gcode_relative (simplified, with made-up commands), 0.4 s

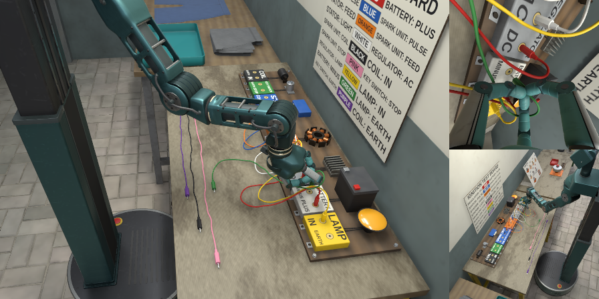R 582 -266 86, 72 0 -69, 69 0 72, 1, tips 0 -6 133, 9 5 137, -9 5 137. Base. Camera 233 -894 755, 13 75 -65, 99 -14 3

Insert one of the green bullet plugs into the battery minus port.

G91 G1 X1.6 Y0.9 Z-6.0 A0.8 B-0.7 C0.5 S0.0
